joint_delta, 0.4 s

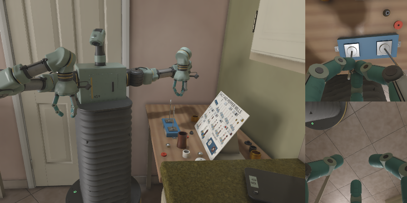R joints 101 48 -67 125 -120 143 -117, 355 -215 235, -1 0 -100, 82 -58 -1, 43, tips 0 -30 146, 26 15 146, -26 15 147. L joints 78 97 -42 131 -131 156 -21, 227 445 222, 0 1 -100, 100 10 0, 4, tips 0 6 145, 10 -4 146, -12 -6 146. Torso joints 297. Base. Camera 1303 -266 605, -85 41 -33, 42 91 4

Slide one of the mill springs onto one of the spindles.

R499501501503501498503501t500500500i500501500m499500500 L563295437524473522794496t500496498i487504494m513504494 T501 B500500500
